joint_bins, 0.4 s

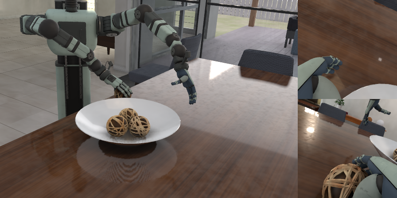R joints 99 -17 56 101 18 40 -8, 335 252 51, -15 49 -86, 86 50 13, 81, tips -3 -5 102, 18 104 95, 3 95 100, -13 92 99. L joints 120 25 -16 59 -16 -24 97, 686 453 171, 68 -50 -54, -5 -76 64, 81, tips 13 26 94, 18 -104 94, 3 -105 96, -11 -105 93. Torso joints 676. Camera 1929 -2 669, -90 22 -37, 22 97 5

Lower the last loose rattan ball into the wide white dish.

127 134 142 133 146 133 132 245 129 127 128 128 128 128 128 128 128 128 128 128 128 128 128 128 128 128 128 255 128 123 131 128 132 131 128 133 133 128 134 132 128
